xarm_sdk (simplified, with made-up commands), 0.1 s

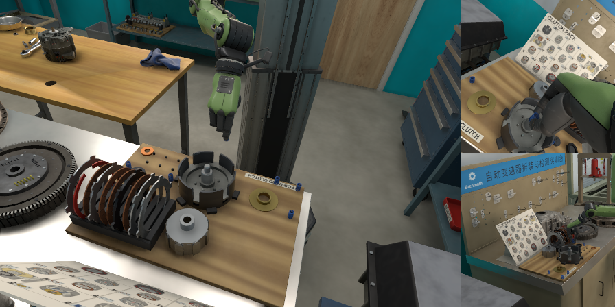R 341 -260 184, 1 0 -100, 95 -30 1, 2, tips 15 34 124, 16 58 125, 7 44 64, -10 41 57. Base. Camera 899 -337 617, -74 12 -66, 10 99 7
arm.set_servo_cartesian([340.9, -260.0, 184.0, 179.5, -0.3, 72.7])
arm.set_gripper_position(18)
arm.move_thumb(15.0, 33.7, 124.1)
arm.move_index(15.9, 57.6, 125.1)
arm.move_middle(6.7, 43.8, 64.1)
arm.move_ring(-9.9, 41.4, 56.8)
base.move(0.0, 0.0, 0.0)

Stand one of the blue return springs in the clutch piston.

arm.set_servo_cartesian([341.9, -305.1, 173.9, 178.6, 0.3, 67.8])
arm.set_gripper_position(0)
arm.move_thumb(15.7, 40.9, 122.2)
arm.move_index(16.6, 50.3, 122.6)
arm.move_middle(6.7, 44.8, 62.4)
arm.move_ring(-9.9, 42.4, 55.9)
